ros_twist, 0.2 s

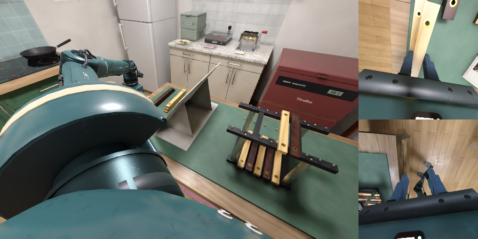R 388 -391 322, 0 1 -100, -73 -68 0, 46. L 226 756 82, 0 0 -100, 38 -92 0, 23. Base. Head 57 43. Camera 74 70 566, 40 62 -68, 84 -54 0

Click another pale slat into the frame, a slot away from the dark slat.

right_twist: {linear: {x: 0.000, y: 0.000, z: 0.000}, angular: {x: 0.00, y: 0.00, z: 0.00}}
right_gripper: {position: 0.046}
left_twist: {linear: {x: 0.081, y: -0.144, z: 0.216}, angular: {x: 0.01, y: -0.03, z: -0.65}}
left_gripper: {position: 0.000}
cmd_vel: {linear: {x: 0.000, y: 0.000}, angular: {z: 0.00}}
head: {pan: 0.00, tilt: 0.00}
